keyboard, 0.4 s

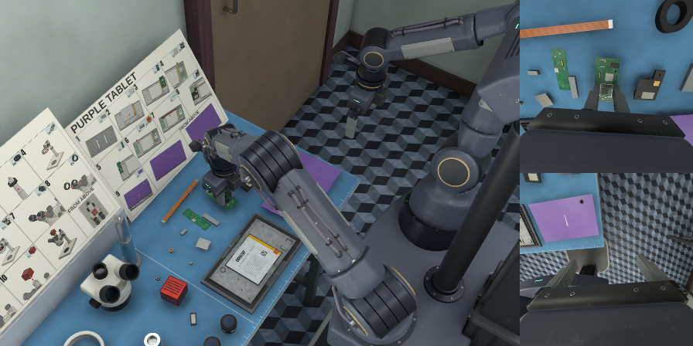R 270 1149 1027, 0 100 0, 55 0 84, 110. L -63 1332 913, 0 100 0, 66 0 75, 23. Base. Camera 2161, 1 80 60, 100 -2 0

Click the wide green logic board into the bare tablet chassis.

L> d48 r31 s42 q4 x5
